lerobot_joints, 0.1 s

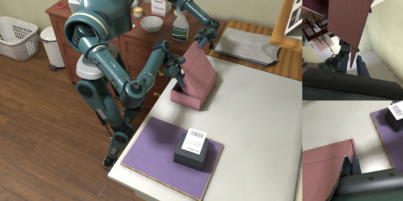R joints 63 34 -85 122 -150 99 97, 448 -114 132, 58 -14 -81, -24 -97 -1, 3. L joints 66 42 -87 72 -8 73 35, 476 83 218, -24 -97 0, 78 -19 59, 24. Torso joints 453. Base. Camera 560 -1064 1027, -19 66 -73, 96 27 -1
{"right_j1.pos": 63.5, "right_j2.pos": 33.6, "right_j3.pos": -84.5, "right_j4.pos": 121.9, "right_j5.pos": -149.8, "right_j6.pos": 98.7, "right_j7.pos": 96.9, "right_grip.pos": 2, "left_j1.pos": 66.1, "left_j2.pos": 41.6, "left_j3.pos": -86.6, "left_j4.pos": 72.2, "left_j5.pos": -7.7, "left_j6.pos": 72.8, "left_j7.pos": 35.5, "left_grip.pos": 22, "t1.pos": 453.1, "forward.pos": 0.0, "left.pos": 0.0, "turn_left.pos": 0.0}

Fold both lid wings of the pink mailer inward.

{"right_j1.pos": 63.5, "right_j2.pos": 33.4, "right_j3.pos": -84.6, "right_j4.pos": 121.3, "right_j5.pos": -149.4, "right_j6.pos": 98.6, "right_j7.pos": 96.5, "right_grip.pos": 4, "left_j1.pos": 66.2, "left_j2.pos": 41.6, "left_j3.pos": -86.6, "left_j4.pos": 72.1, "left_j5.pos": -7.7, "left_j6.pos": 72.8, "left_j7.pos": 35.5, "left_grip.pos": 22, "t1.pos": 453.0, "forward.pos": 0.1, "left.pos": 0.0, "turn_left.pos": 0.0}
